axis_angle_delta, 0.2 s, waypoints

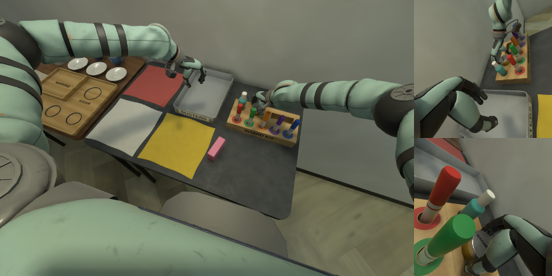R 601 -39 66, 0 1 -100, 86 52 1, 58, tips 12 4 105, 18 74 105, 3 75 106. L 536 214 202, 0 0 -100, -72 69 0, 34, tips 12 -16 104, 17 -63 105, 3 -62 105. Base. Head 17 57. Camera 86 22 639, 47 16 -87, 29 -96 -1

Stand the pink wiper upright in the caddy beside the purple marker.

right position: -0.1 0.0 5.0; rotation: 0.48 0.71 0.52 0.5; gripper: 4.1; thumb: 0.1 1.4 -0.1; index: -0.1 -1.0 -0.1; middle: 0.1 -0.6 -0.1
left position: 0.0 0.1 0.0; rotation: 0.13 0.25 -0.96 0.6; gripper: 3.5; thumb: 0.0 0.1 0.0; index: 0.0 -0.1 0.0; middle: 0.0 -0.1 0.0
base: 0.0 0.1 0.0
